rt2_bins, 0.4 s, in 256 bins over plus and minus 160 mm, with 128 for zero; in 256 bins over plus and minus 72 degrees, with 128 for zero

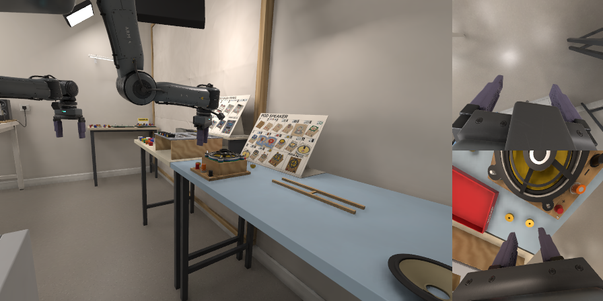R 433 -429 922, 14 6 -99, -96 27 -12, 42. L 428 179 925, 0 0 -100, 0 -100 0, 94. Camera -510 -545 1055, 98 0 -18, 1 -100 4

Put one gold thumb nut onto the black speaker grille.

0 135 140 121 122 138 186 142 128 128 128 128 128 128 0
